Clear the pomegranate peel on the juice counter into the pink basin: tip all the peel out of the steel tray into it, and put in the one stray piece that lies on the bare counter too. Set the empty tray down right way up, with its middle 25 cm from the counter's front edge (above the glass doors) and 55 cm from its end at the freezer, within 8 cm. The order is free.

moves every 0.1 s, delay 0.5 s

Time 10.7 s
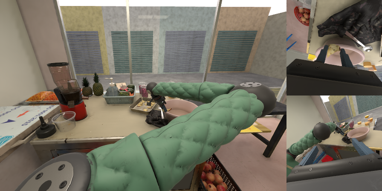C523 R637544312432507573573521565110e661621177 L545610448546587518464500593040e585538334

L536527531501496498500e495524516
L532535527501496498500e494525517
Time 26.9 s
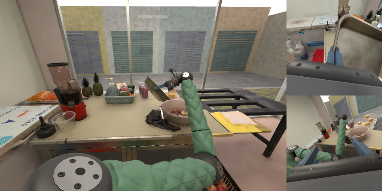C523 R636544312432507573573521565110e661622177 L513567437408539506516522596003e568624337

L453528496508497489500e490508507
L455529496507497489500e489508508
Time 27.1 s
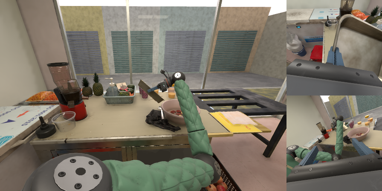C523 R636544312432507573573521565110e661621177 L505570437411545505515519597003e568624338

L455531496507497489500e489507508
L456531496507497489500e489506508
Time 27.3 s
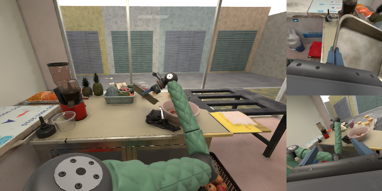C523 R637544312432507573573521565110e661621177 L495576436415552506514513598003e566626339

L457533496508497489500e489506508
L460533496508497489500e488505509
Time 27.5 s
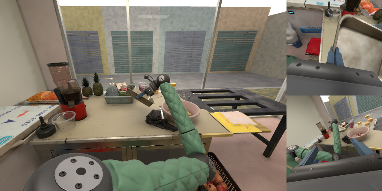C523 R637544312432507573573521565110e661621177 L485582435420559506513507599003e565627340

L461535496508496488500e489506508
L463538496508496487500e489506508
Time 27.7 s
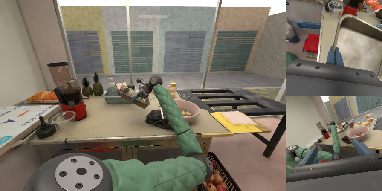C523 R637544312432507573573521565110e661621177 L476588434425565507511502599003e563628342

L466540496508496487500
L469543496508497487500
